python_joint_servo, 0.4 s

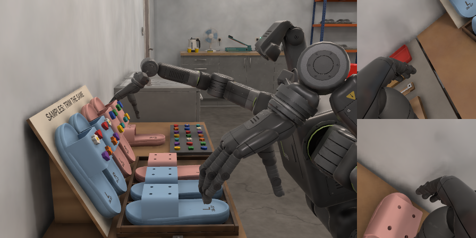R joints 124 60 -91 70 88 -69 9, 663 -448 106, 0 0 -100, 100 3 0, 95, tips 15 -8 124, 21 102 126, 4 102 126, -13 103 121, -28 102 104. L joints 135 97 -66 123 99 -101 27, 359 418 185, 0 0 -100, -100 0 0, 96, tips 15 12 123, 21 -106 124, 4 -106 125, -13 -107 122, -28 -104 102. Torso joints 106. Base. Camera 473 939 432, -2 -97 -24, -100 2 0
right.servo_j([2.158, 1.049, -1.587, 1.215, 1.535, -1.200, 0.149])
right.gripper.move(0.095)
right.move_thumb(0.015, -0.008, 0.124)
right.move_index(0.021, 0.102, 0.126)
right.move_middle(0.004, 0.102, 0.126)
right.move_ring(-0.013, 0.103, 0.121)
right.move_little(-0.028, 0.102, 0.104)
left.servo_j([2.348, 1.687, -1.156, 2.140, 1.724, -1.768, 0.474])
left.gripper.move(0.096)
left.move_thumb(0.015, 0.012, 0.123)
left.move_index(0.021, -0.106, 0.124)
left.move_middle(0.004, -0.106, 0.125)
left.move_ring(-0.013, -0.107, 0.122)
left.move_little(-0.028, -0.104, 0.102)
torso.move(0.106)
base.move(0.000, 0.000, 0.000)

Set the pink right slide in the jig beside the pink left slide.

right.servo_j([2.086, 1.074, -1.586, 1.249, 1.523, -1.129, 0.154])
right.move_thumb(0.015, -0.008, 0.125)
